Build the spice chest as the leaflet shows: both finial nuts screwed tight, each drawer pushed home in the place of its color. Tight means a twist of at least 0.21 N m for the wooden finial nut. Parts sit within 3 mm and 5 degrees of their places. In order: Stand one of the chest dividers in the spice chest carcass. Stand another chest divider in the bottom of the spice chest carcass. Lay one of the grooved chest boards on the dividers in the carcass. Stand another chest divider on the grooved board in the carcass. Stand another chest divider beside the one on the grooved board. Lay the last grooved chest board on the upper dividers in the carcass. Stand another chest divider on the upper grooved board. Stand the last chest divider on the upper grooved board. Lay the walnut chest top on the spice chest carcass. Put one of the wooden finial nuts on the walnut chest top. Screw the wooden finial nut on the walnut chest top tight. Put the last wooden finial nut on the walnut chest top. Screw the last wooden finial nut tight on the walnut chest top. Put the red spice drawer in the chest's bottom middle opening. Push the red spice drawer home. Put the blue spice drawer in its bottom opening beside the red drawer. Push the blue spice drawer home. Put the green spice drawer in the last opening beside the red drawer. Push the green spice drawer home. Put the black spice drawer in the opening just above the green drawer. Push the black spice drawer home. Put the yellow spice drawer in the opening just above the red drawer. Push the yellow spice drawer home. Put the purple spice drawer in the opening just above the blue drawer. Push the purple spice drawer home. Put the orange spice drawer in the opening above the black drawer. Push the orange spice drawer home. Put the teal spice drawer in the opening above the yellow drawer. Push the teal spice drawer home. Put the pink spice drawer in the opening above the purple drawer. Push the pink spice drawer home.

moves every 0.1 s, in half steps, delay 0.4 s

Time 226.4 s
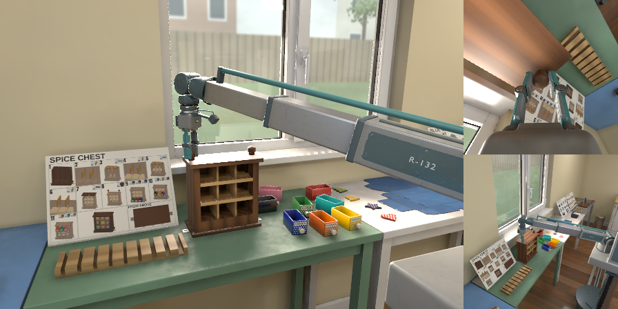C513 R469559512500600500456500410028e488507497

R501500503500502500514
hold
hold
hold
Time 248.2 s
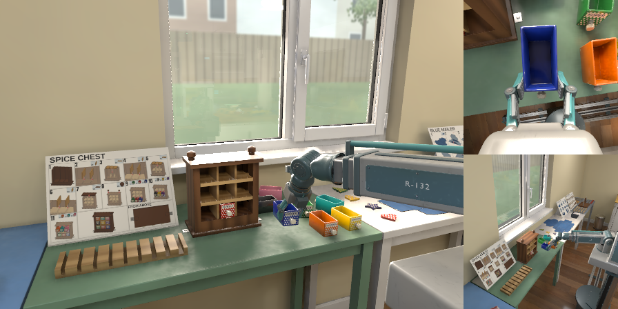C513 R548606495489587548597499523054e571554448

R438506531
R460504542
R479502536500498500500
R490500524
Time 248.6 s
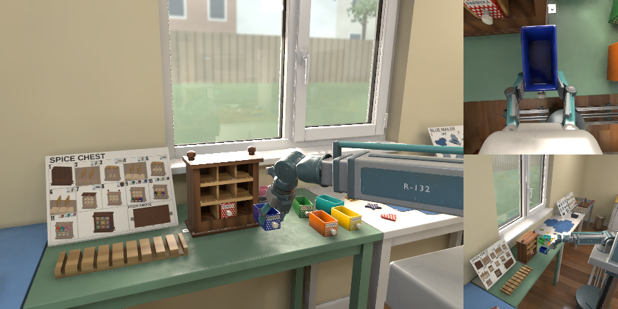C513 R532606486484587547594500533054e560554443

R494500511
R498498504502500501500
hold
hold
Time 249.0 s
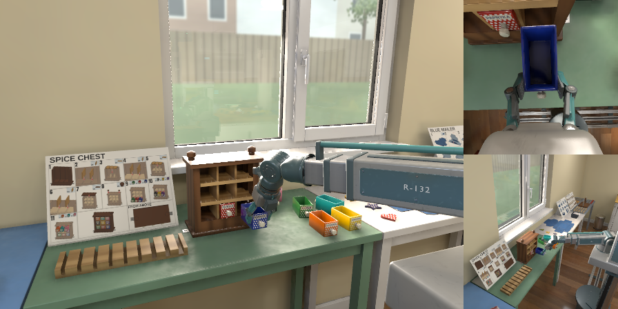C513 R524607492483587547594500534054e552555448

hold
R497500510
R493500517
R491502525
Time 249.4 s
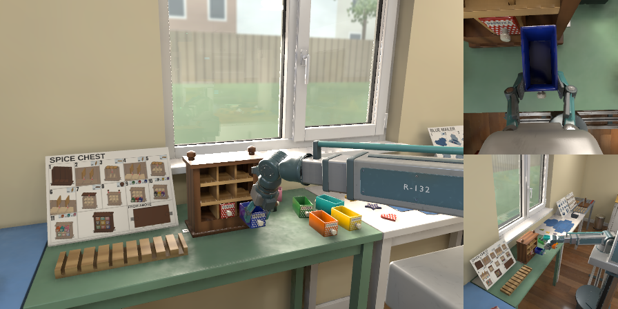C513 R523607493483587547594500535054e551555450

R489500528
R487500534
R485498542
R482498551
